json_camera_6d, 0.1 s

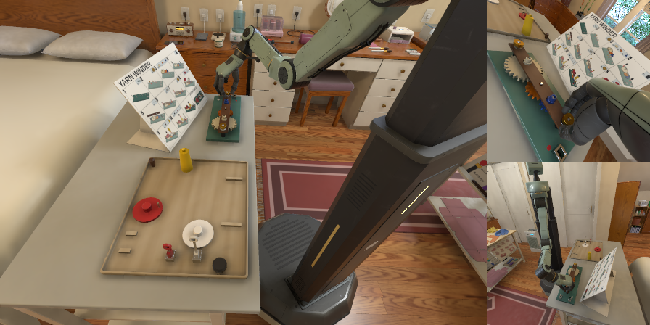R -77 -342 1126, -5 70 71, -90 27 -33, 25, tips 20 34 149, 31 77 150, 8 80 150, -13 48 80. Base. Camera 630, 5 -71 -70
{"arm": {"position": [-0.077, -0.342, 1.126], "rotation": [0.429, 0.657, -0.620, -0.902, 0.274, -0.334], "gripper": 0.025, "thumb": [0.020, 0.034, 0.149], "index": [0.031, 0.077, 0.150], "middle": [0.008, 0.080, 0.150], "ring": [-0.013, 0.048, 0.080]}, "base": [0.000, 0.000, 0.000]}

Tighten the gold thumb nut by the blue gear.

{"arm": {"position": [-0.077, -0.343, 1.125], "rotation": [0.562, 0.601, -0.569, -0.825, 0.364, -0.431], "gripper": 0.020, "thumb": [0.020, 0.038, 0.149], "index": [0.031, 0.072, 0.150], "middle": [0.009, 0.080, 0.150], "ring": [-0.013, 0.048, 0.081]}, "base": [0.000, 0.000, 0.000]}
